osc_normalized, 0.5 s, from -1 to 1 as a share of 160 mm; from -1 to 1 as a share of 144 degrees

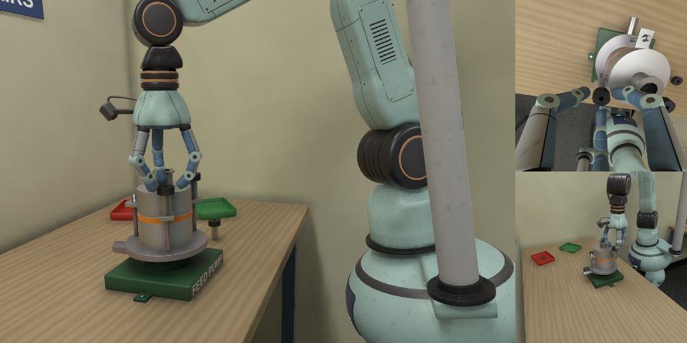R 347 207 205, 0 -1 -100, -34 -94 1, 38, tips 0 -27 147, 22 14 146, -23 14 146. Base. Camera 26 799 356, 25 -95 -20, -97 -26 0

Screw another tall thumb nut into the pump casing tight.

[0.001, -0.004, 0.002, 0.003, 0.001, 0.441, 0.47, 0.000, 0.007, 0.000, -0.005, -0.006, 0.002, 0.000, 0.000, 0.000, 0.000, 0.000, 0.000]
